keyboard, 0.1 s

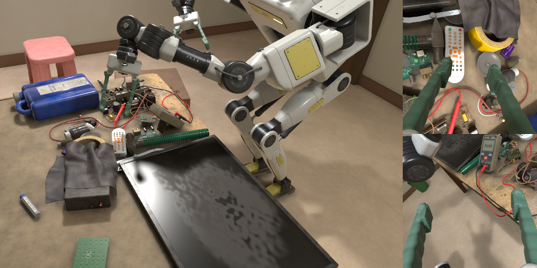R -7 558 1274, 10 43 -90, -95 32 5, 124. L -224 624 939, -17 82 -55, -97 -23 -4, 56. Camera 1425, 4 60 80, 100 -7 0

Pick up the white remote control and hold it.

L> f3 w5 q1 l2
